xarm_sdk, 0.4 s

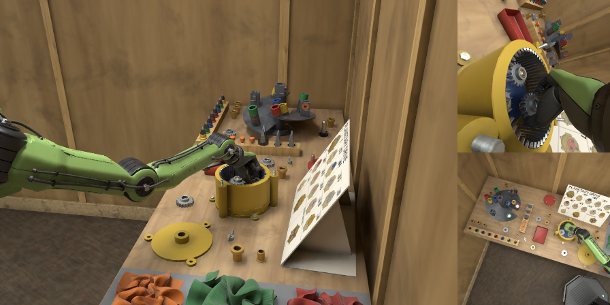R 779 -150 75, 32 -41 -85, 79 61 1, 32, tips 15 13 124, 16 76 125, 6 45 63, -10 43 56. Base. Camera -86 -1027 782, 59 68 -44, 75 -66 -2
arm.set_servo_cartesian([779.2, -149.6, 75.1, 179.6, 31.5, 127.6])
arm.set_gripper_position(282)
arm.move_thumb(14.5, 13.2, 124.2)
arm.move_index(16.0, 75.5, 124.9)
arm.move_middle(6.4, 44.6, 63.1)
arm.move_ring(-10.2, 43.4, 56.0)
base.move(0.0, 0.0, 0.0)

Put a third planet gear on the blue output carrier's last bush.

arm.set_servo_cartesian([781.0, -150.1, 74.2, 179.8, 31.3, 127.7])
arm.set_gripper_position(151)
arm.move_thumb(15.6, 37.9, 119.2)
arm.move_index(17.7, 53.3, 119.8)
arm.move_middle(6.4, 44.7, 63.1)
